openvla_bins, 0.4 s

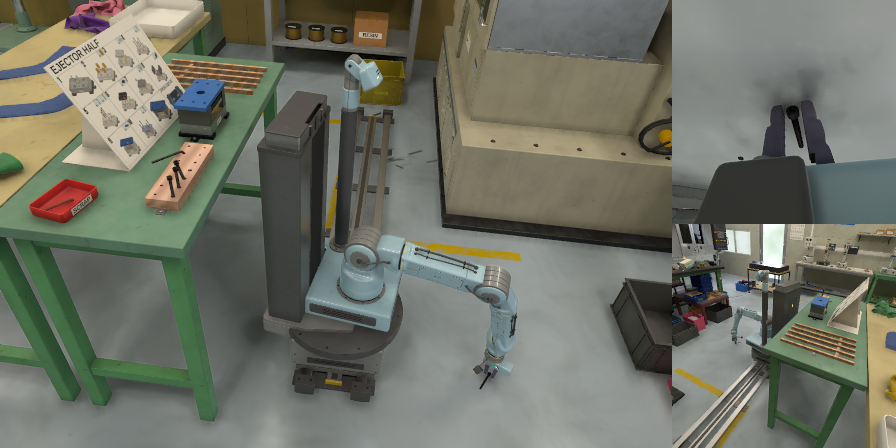R 569 553 1870, -6 79 61, 79 41 -46, 18. Base. Camera 1597, 4 -77 -63

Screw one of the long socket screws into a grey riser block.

128 126 127 89 106 150 63 128 128 128
